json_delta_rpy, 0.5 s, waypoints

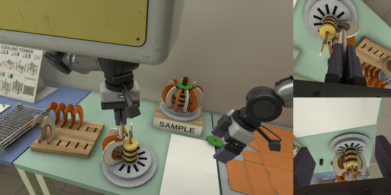R 181 -313 196, 0 34 -94, -100 0 0, 94. L 110 -20 276, 2 1 -100, -45 89 0, 6. Base. Camera -245 -170 577, 84 19 -52, 25 -97 6

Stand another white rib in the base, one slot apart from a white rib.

{"right": {"position": {"x": -0.3, "y": 0.3, "z": -0.3}}, "left": {"position": {"x": -6.5, "y": -23.7, "z": -119.7}, "rotation": {"roll": -0.2, "pitch": 0.9, "yaw": -12.8}, "grip": 0.00}}
